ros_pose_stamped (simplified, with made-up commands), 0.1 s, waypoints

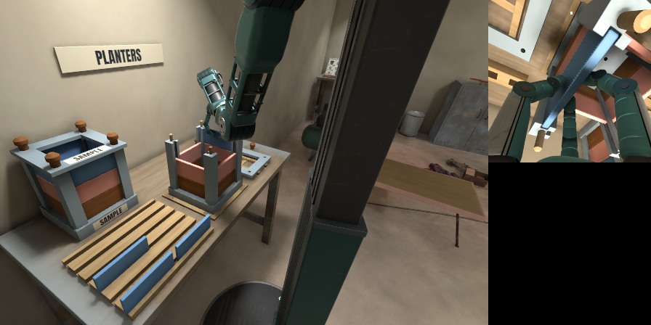R 297 -366 1004, 1 2 -100, 29 96 2, 26, tips 0 -14 153, 21 12 152, -22 13 153. Base. Camera 17 504 1398, 16 -85 -50, -97 -22 6
pose: {position: {x: 0.2973, y: -0.3663, z: 1.0036}, orientation: {x: 0.148, y: 0.989, z: 0.009, w: 0.005}}
gripper: {position: 0.0259}
thumb: {thumb_x: 0.0000, thumb_y: -0.0139, thumb_z: 0.1534}
index: {index_x: 0.0215, index_y: 0.0124, index_z: 0.1522}
middle: {middle_x: -0.0217, middle_y: 0.0125, middle_z: 0.1529}
base: {forward: 0.0000, left: 0.0000, turn_left: 0.000}

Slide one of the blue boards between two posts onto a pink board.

pose: {position: {x: 0.2962, y: -0.3614, z: 1.0136}, orientation: {x: 0.148, y: 0.989, z: 0.009, w: 0.005}}
gripper: {position: 0.0302}
thumb: {thumb_x: 0.0000, thumb_y: -0.0144, thumb_z: 0.1519}
index: {index_x: 0.0245, index_y: 0.0144, index_z: 0.1522}
middle: {middle_x: -0.0247, middle_y: 0.0145, middle_z: 0.1529}
